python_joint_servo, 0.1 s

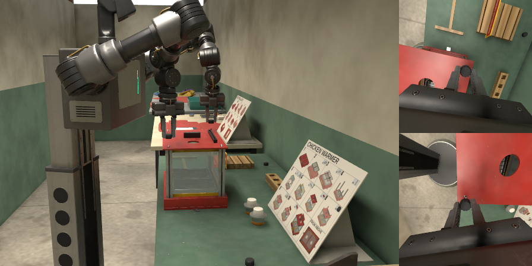R joints 118 -7 -100 135 -60 10 -69, 280 -8 291, 0 0 -100, 85 52 0, 24. L joints 127 42 -131 135 -74 12 100, 379 355 292, -6 20 -98, 96 29 0, 25. Torso joints 767. Base. Camera 657 -1300 566, -19 96 -20, 98 20 0
right.servo_j([2.061, -0.124, -1.754, 2.356, -1.055, 0.177, -1.212])
right.gripper.move(0.024)
left.servo_j([2.219, 0.740, -2.282, 2.365, -1.285, 0.206, 1.751])
left.gripper.move(0.025)
torso.move(0.767)
base.move(0.000, 0.000, 0.000)

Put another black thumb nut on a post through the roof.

right.servo_j([2.042, -0.133, -1.770, 2.352, -1.058, 0.154, -1.215])
right.gripper.move(0.001)
left.servo_j([2.198, 0.748, -2.286, 2.362, -1.277, 0.180, 1.747])
left.gripper.move(0.001)
